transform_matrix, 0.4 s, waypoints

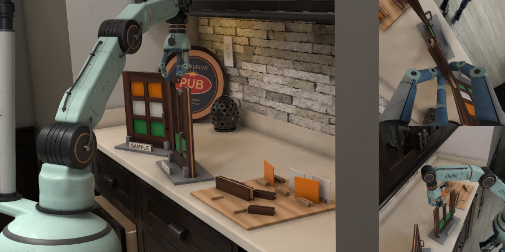R 531 91 311, -17 -5 -98, 0 100 -6, 11, tips 0 -8 143, 22 12 146, -7 3 142. Base. Camera -1045 -1320 615, 74 64 -22, 65 -76 -5
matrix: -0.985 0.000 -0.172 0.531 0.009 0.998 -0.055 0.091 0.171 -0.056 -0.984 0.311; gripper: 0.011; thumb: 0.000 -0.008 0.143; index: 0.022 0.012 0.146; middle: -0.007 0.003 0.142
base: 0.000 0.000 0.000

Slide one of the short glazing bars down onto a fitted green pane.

matrix: -0.985 0.000 -0.171 0.533 0.009 0.998 -0.055 0.094 0.171 -0.056 -0.984 0.294; gripper: 0.000; thumb: 0.000 -0.003 0.141; index: 0.006 0.003 0.139; middle: 0.001 0.003 0.139
